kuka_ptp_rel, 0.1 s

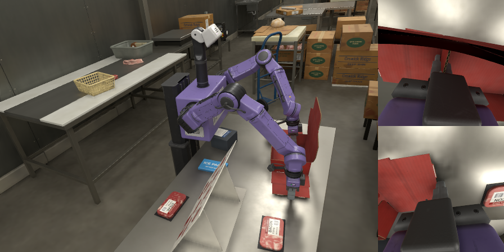R joints 132 13 -1 89 0 -49 5, 543 -330 18, 0 -1 -100, 11 -99 1, 0. L joints 122 13 38 96 -47 -55 80, 518 87 16, 11 1 -99, 9 -100 0, 6. Torso joints 675. Base. Camera 571 -1236 883, -40 77 -49, 91 40 -12

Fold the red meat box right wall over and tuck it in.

R: PTP_REL {A1 -0.56, A2 3.22, A3 1.48, A4 -1.65, A5 1.87, A6 -3.00, A7 -1.42}
L: PTP_REL {A1 -0.05, A2 0.04, A3 0.00, A4 -0.06, A5 0.01, A6 -0.01, A7 -0.07}
L: GRIP(0.2)
